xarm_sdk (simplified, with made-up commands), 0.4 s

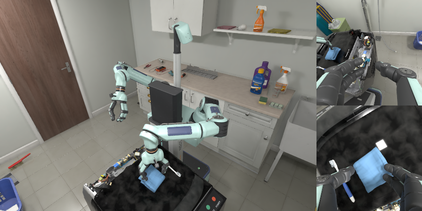R -561 -259 1038, -2 -1 -100, -85 53 1, 79, tips 0 -51 176, 15 50 178, -15 50 178. L -497 140 1189, -55 -29 -79, -28 95 -15, 30, tips 0 27 176, 15 -25 178, -15 -26 178. Camera -961 -733 1869, 59 60 -54, 69 -73 -6
right.set_servo_cartesian([-560.7, -258.7, 1038.1, 179.7, -1.1, -121.9])
right.set_gripper_position(439)
right.move_thumb(0.0, -51.4, 176.5)
right.move_index(15.2, 49.9, 178.0)
right.move_middle(-15.2, 49.6, 178.0)
left.set_servo_cartesian([-496.6, 140.2, 1188.8, -169.5, -36.9, -169.7])
left.set_gripper_position(168)
left.move_thumb(0.0, 27.2, 176.3)
left.move_index(15.2, -25.2, 178.1)
left.move_middle(-15.2, -25.6, 177.7)

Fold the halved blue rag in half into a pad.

right.set_servo_cartesian([-558.7, -243.1, 1038.8, 177.3, 0.5, -145.5])
right.set_gripper_position(444)
right.move_thumb(0.0, -51.7, 176.5)
right.move_index(15.2, 50.3, 178.1)
right.move_middle(-15.2, 50.5, 178.0)
left.set_servo_cartesian([-496.6, 140.3, 1188.6, -169.5, -36.9, -169.7])
left.set_gripper_position(170)
left.move_thumb(0.0, 27.3, 177.1)
left.move_index(15.2, -25.2, 178.0)
left.move_middle(-15.2, -25.4, 177.7)
